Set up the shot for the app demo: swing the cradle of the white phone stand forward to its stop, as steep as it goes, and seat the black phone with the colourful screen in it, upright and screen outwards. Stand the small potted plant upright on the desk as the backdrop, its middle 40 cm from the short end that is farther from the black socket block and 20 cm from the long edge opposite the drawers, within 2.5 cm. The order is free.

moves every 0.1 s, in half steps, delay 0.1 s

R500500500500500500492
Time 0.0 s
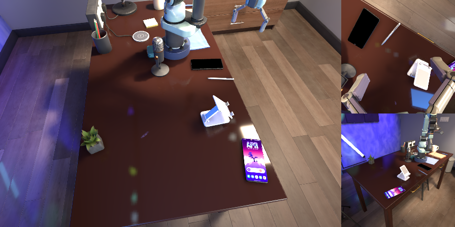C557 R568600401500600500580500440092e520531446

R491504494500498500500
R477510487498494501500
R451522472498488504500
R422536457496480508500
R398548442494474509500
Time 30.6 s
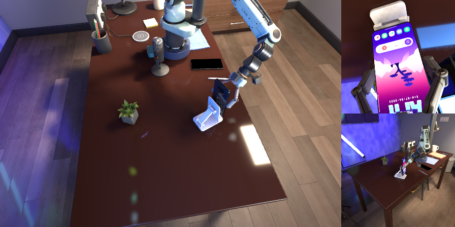C557 R546642353446579469549500413075e545569411

R487516493504500495500
R492514496504500492500
R495510496
R498508497502500496500
R499504498
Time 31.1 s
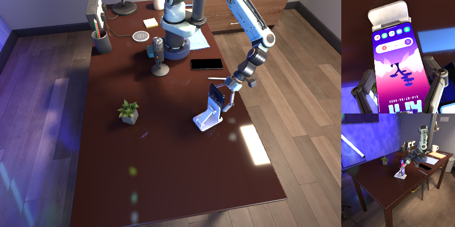C557 R543645351449581471549500413075e542569409

hold
hold
R500502500500500500516
hold
hold
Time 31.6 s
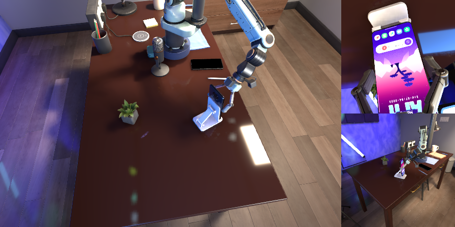C557 R543646351450582472549500413085e542569409

hold
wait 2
R502498503
R509494506
R522484516
R538470526
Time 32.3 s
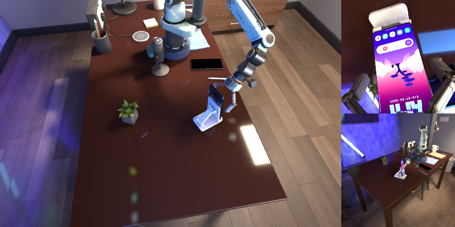C557 R545645352450582472549500413091e542569410

R550456539
R558444549
R554442547
R542452538e515484526
R528468527e507492512
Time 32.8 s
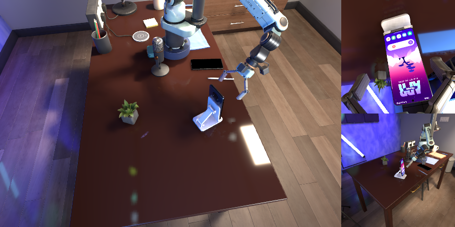C557 R556634361450582472550500413091e547564416

R514484515
hold
hold
hold
hold
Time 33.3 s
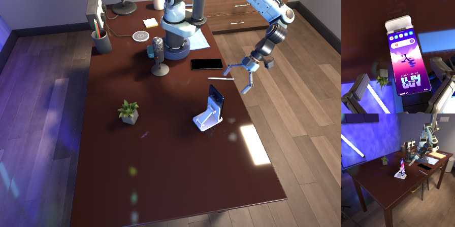C557 R557633362450582472549500413091e547564417

hold
hold
hold
hold
hold
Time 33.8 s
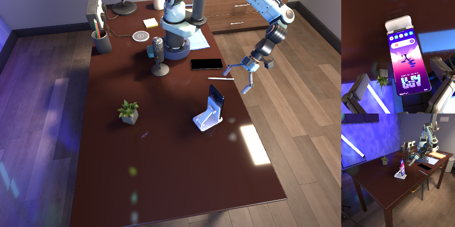C557 R557633362450582472549500413091e547564417

done
